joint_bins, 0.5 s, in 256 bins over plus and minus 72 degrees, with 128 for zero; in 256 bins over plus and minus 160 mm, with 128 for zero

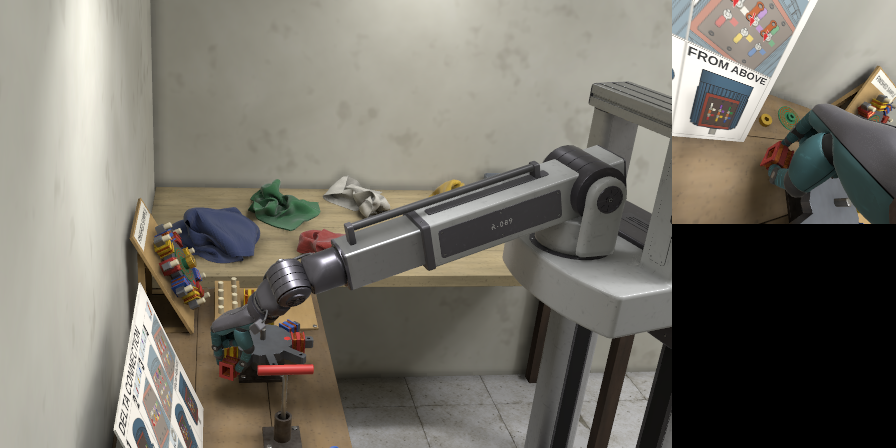R joints 5 75 130 -33 -51 58, 722 -121 89, 0 -1 -100, 67 -74 0, 8, tips 15 27 122, 15 69 123, 7 33 70, -8 29 64, -17 31 56. Torso joints 715. Base. Camera 1131 1182 986, -39 -83 -40, -91 40 7

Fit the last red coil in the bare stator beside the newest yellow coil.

129 125 125 128 133 126 0 128 128 128 128 128 128 128 128 128 128 128 128 128 128 128 128 128 128 128
